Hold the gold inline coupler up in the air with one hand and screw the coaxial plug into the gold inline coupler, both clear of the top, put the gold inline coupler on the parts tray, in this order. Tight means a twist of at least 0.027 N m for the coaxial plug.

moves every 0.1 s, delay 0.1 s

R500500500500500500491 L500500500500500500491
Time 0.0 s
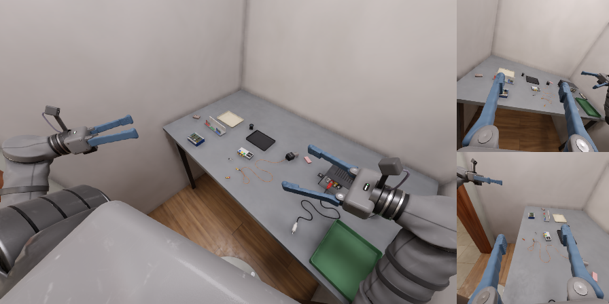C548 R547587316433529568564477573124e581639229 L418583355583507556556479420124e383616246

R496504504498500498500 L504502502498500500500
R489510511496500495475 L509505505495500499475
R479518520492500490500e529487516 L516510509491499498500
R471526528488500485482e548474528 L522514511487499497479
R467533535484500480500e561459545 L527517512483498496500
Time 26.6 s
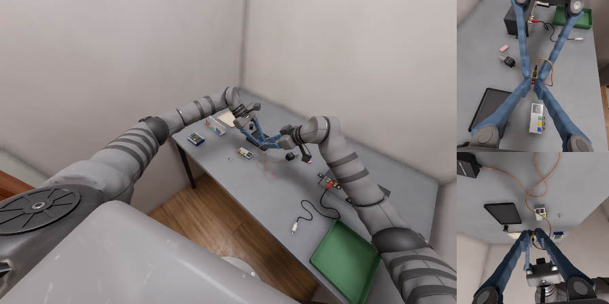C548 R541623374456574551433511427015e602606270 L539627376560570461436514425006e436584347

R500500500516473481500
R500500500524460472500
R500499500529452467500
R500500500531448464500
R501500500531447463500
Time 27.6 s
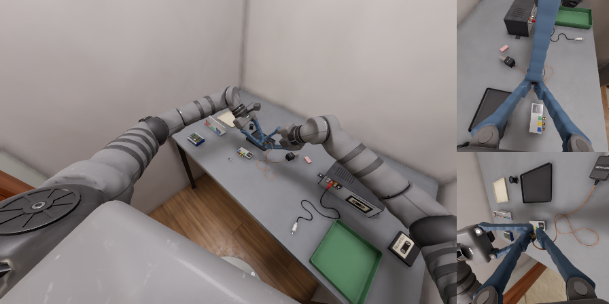C548 R541623374456574551572563472015e616587272 L539627376560570461436514425006e436584347

R500500500532446463500
R500500500531446463500
R500500500532447463500
R500500500532447462500
R500500500532446462500
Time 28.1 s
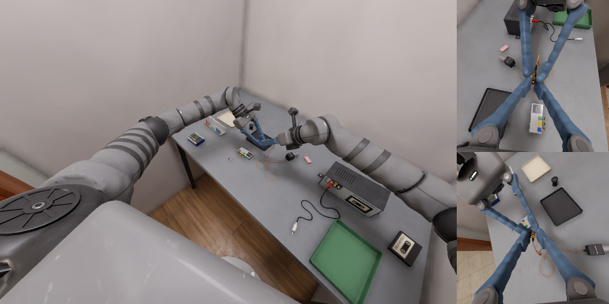C548 R540624374456574551580507559015e620577274 L539627376560570461436514425006e436584347

R500500500531446462500
R500500500531447463500
R500500500528451466500
R500500500525457471491
R500499500516472481500
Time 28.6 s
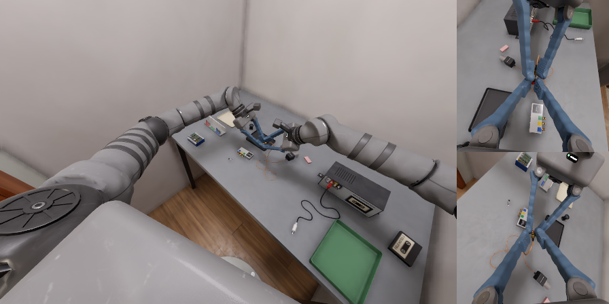C548 R540623374456574551497442581015e621567276 L539627376560570461436514425006e436584347

R500500500508486490500
hold
hold
hold
hold
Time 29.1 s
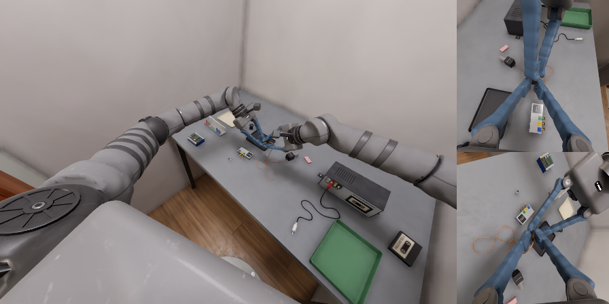C548 R540623374456574551481437575007e621566276 L539627376560570461436514425006e436584347

hold
R500500500492513510500
R500500500484528520500
R500500500476542529500
R500500500471548534500
R500500500469552536500
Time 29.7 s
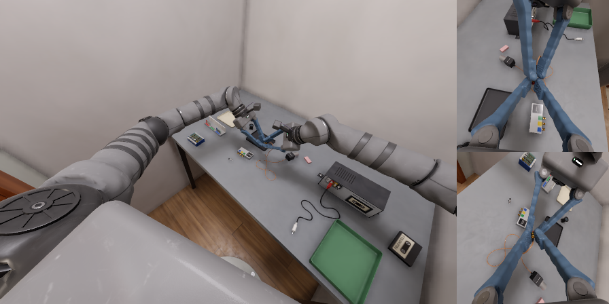C548 R540623374456574551541466585007e620571275 L539627376560570461436514425006e436584347

R500500500469553537500
R500500500469554537500
R500500500469554538500
R500500500468554538500
R500500500468554538500
